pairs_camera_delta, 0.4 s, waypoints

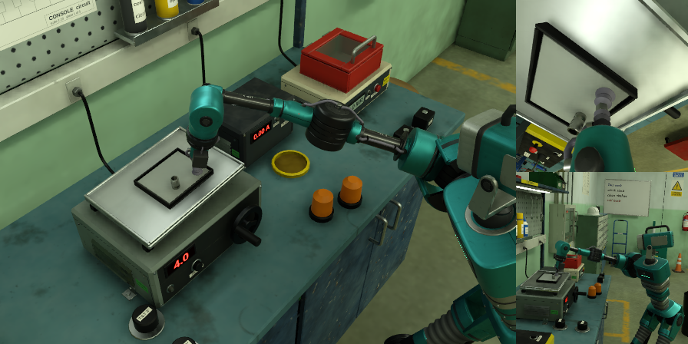R -144 0 1220, -21 68 70, 97 6 23, 0. Camera 1034, 0 -73 -68

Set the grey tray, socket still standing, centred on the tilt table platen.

position x=-1 y=+1 z=+2 rotation rx=+0.0 ry=-0.1 rz=+0.1 grip=+40
